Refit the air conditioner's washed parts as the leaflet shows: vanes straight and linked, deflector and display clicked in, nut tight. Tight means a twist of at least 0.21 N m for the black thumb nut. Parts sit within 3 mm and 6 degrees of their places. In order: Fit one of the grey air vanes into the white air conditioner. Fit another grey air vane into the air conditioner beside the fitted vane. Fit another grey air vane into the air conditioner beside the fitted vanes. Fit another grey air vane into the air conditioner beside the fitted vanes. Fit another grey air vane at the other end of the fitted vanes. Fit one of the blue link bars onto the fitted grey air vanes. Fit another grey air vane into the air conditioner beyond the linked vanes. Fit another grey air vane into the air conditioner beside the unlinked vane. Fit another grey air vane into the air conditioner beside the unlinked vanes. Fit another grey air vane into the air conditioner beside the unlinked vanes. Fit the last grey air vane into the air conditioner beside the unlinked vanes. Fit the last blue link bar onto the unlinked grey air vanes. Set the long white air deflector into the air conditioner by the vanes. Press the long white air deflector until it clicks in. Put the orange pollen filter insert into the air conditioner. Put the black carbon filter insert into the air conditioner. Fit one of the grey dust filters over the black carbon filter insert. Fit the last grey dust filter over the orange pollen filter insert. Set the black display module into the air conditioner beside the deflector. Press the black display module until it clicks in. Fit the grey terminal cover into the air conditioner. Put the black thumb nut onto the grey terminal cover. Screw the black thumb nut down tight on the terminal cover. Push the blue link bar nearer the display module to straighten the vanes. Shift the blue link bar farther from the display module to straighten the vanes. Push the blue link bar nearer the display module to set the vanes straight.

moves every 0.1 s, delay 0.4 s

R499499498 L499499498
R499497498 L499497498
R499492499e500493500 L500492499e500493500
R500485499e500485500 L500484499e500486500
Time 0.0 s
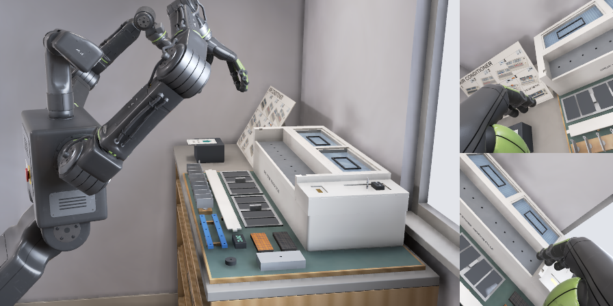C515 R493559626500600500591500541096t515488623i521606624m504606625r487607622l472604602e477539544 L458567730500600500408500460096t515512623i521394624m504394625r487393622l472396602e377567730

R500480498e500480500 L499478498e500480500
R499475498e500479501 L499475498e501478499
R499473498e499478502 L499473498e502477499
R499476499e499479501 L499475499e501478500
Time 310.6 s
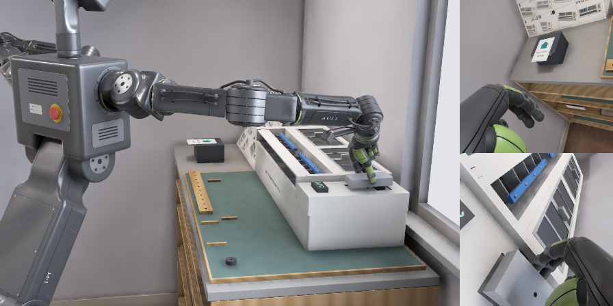C515 R590613607535593505487499599051t515514624i524579625m506579625r490543556l478542551e510558557 L403599742500600501440501420047t515484625i524422626m506422626r490460566l479461559e311545728

hold
hold
hold
R498500500
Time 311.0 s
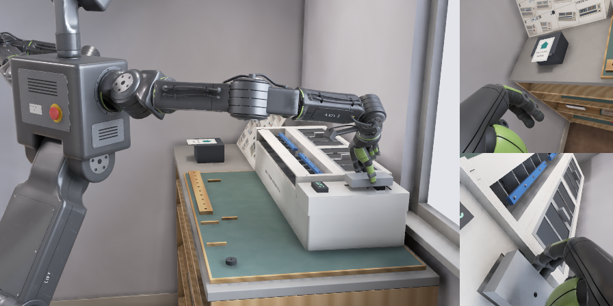C515 R590613607532595505485499599051t515514624i524579625m506579625r490543556l478542551e511555559 L403599742500600501440501420047t515484625i524422626m506422626r490460566l479461559e311545728

R497502501500501500500
R498504500
R499504500
R499504500
R498503500
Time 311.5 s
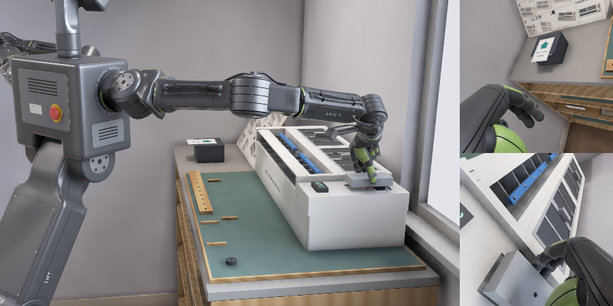C515 R590613607531595505485499599051t515514624i524579625m506579625r490543556l478542551e512554561 L403599742500600501440501420047t515484625i524422626m506422626r490460566l479461559e311545728

R498501499
hold
hold
hold
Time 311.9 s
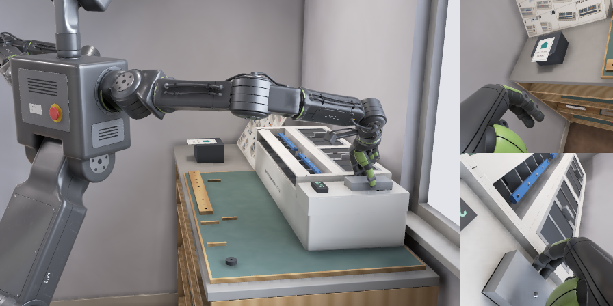C515 R590616607531595505486499599051t515514624i524579625m506579625r490543556l478542551e512554561 L403599742500600501440501420047t515484625i524422626m506422626r490460566l479461559e311545728

R499499500t500510499i500495500m500495499
Rt500501500i500500501m500499500
R498499500t500498500i500502500m500502500
Rt500496500i500504500m500504500
Rt500494500i500507499m500507500r500499502l500499501
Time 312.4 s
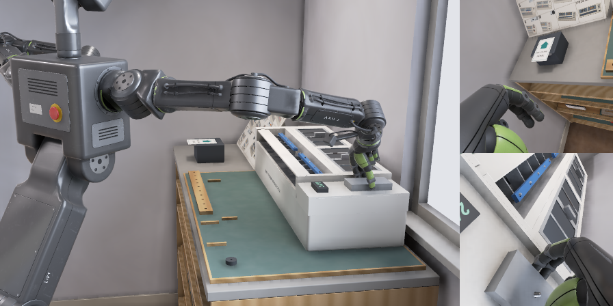C515 R590616607531595505486499599051t515514624i524579625m506579625r490543556l478542551e512555561 L403599742500600501440501420047t515484625i524422626m506422626r490460566l479461559e311545728

Ri500508499r500500504l500499504
Rt500497500i500507499m500503500r500499504l500499503
R499496500i500502500l501499505
R498488500i500499500r500497504
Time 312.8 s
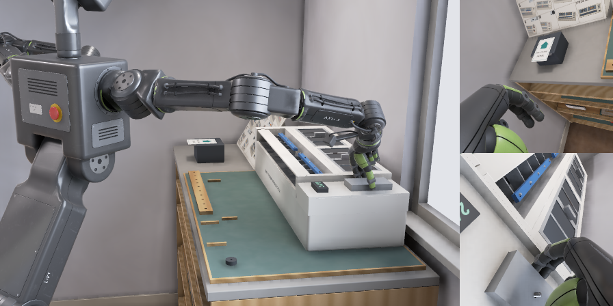C515 R590616607531595505486499599056t515511624i523581626m506582625r490543556l478542551e512555561 L403599742500600501440501420047t515484625i524422626m506422626r490460566l479461559e311545728

R496480499t500506500i500492501m500494500r500498506l501499505
R486477495500501501500t500512500i500487500m500488500
R476477491500502502500t500512500i500488500m500488500e484537474
R467482488500502503500t500510500i500495500m500495500e480544476
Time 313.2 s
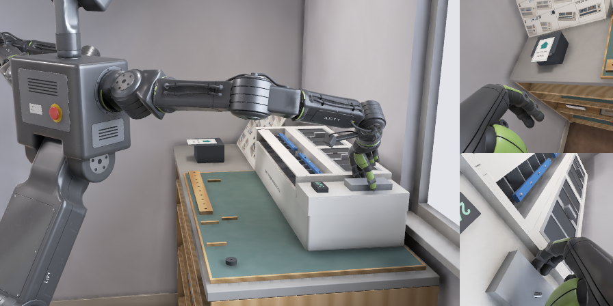C515 R590617607531595505486499599067t515506624i524589625m507587625r490542560l478540554e512555561 L403599742500600501440501420047t515484625i524422626m506422626r490460566l479461559e311545728

R459490482499503504500t500503500i500495500m500496500
R455497480499504505500t500502500i500497500
R453502479499504505500t500503499m500497499r500500499l500500499
R453506480499503505500t500500499m500499500r500501500
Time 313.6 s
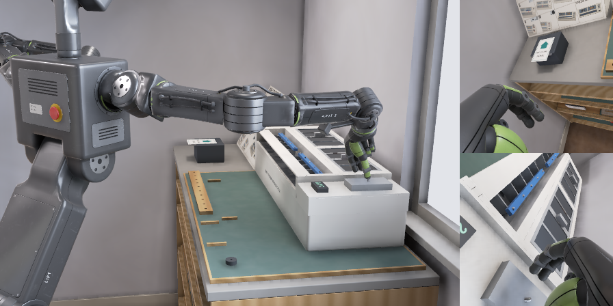C515 R585608605530595505487499599046t515516625i524577625m507576625r490540566l479539560e508563554 L403599742500600501440501420047t515484625i524422626m506422626r490460566l479461559e311545728

R453509480500503505500t500501500r500501500e466526483
R454511481500503505500r500500501e464520482
R454513481500503506500e463519484
R454514481500503506500e462519488
